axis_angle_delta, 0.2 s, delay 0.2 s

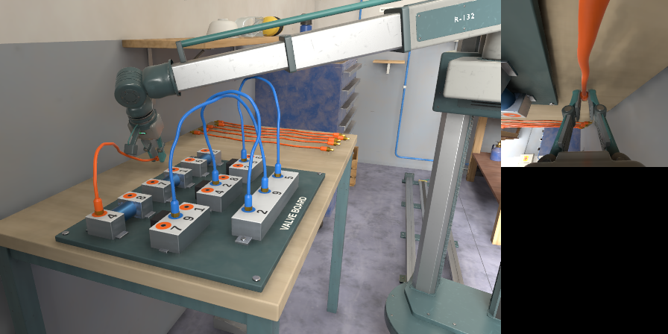R 551 -740 35, -44 -22 -87, 45 -89 0, 12. Base. Camera 1192 42 355, -76 -55 -34, -59 81 0

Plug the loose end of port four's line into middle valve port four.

position: 3.1 4.0 5.6; rotation: 0.43 -0.64 0.64 17.9; gripper: 0.0
base: 0.0 0.0 0.0
